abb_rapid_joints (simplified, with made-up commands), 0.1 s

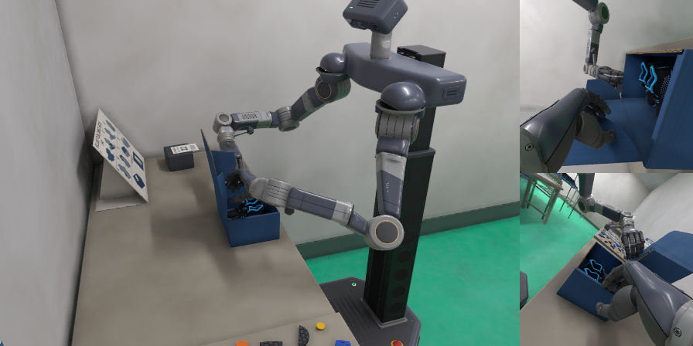R joints 61 53 -74 78 107 -84 -80, 457 -178 89, 1 36 -93, 1 93 36, 32, tips 15 23 125, 21 70 125, 4 71 125, -12 70 122, -27 72 109. L joints 49 40 -72 93 95 -53 -108, 518 18 142, 65 -48 -59, 37 88 -31, 31, tips 13 -24 125, 21 -70 125, 4 -71 125, -12 -70 121, -27 -73 109. Torso joints 587. Base. Camera 747 1167 816, -24 -86 -46, -96 28 -2
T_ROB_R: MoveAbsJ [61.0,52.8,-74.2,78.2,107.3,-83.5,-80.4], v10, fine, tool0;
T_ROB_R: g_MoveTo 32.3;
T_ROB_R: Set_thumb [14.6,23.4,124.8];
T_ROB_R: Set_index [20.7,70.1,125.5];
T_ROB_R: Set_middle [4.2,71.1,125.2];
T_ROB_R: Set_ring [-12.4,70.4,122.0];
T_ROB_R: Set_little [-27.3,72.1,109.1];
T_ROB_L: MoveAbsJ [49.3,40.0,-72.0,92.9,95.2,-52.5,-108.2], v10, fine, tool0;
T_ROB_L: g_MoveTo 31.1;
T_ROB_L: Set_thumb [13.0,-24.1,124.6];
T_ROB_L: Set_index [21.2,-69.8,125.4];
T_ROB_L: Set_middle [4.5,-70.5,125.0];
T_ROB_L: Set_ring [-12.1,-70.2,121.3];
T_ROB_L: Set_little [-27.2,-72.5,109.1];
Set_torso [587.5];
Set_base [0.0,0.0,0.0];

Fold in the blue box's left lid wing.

T_ROB_R: MoveAbsJ [60.5,52.8,-75.1,77.4,105.7,-83.2,-80.4], v80, fine, tool0;
T_ROB_R: g_MoveTo 17.3;
T_ROB_R: Set_thumb [14.0,23.4,124.8];
T_ROB_R: Set_index [21.2,69.8,125.4];
T_ROB_R: Set_middle [4.3,62.6,125.3];
T_ROB_R: Set_ring [-12.7,71.2,121.3];
T_ROB_R: Set_little [-27.4,72.3,109.1];
T_ROB_L: MoveAbsJ [57.1,40.2,-75.8,99.1,95.0,-57.3,-99.0], v400, fine, tool0;
T_ROB_L: g_MoveTo 32.5;
T_ROB_L: Set_thumb [12.8,-23.2,125.0];
T_ROB_L: Set_index [21.1,-70.6,125.7];
T_ROB_L: Set_middle [4.5,-70.6,125.0];
T_ROB_L: Set_ring [-12.1,-70.1,121.3];
T_ROB_L: Set_little [-27.3,-73.5,109.0];
Set_torso [586.4];
Set_base [0.1,0.0,0.0];
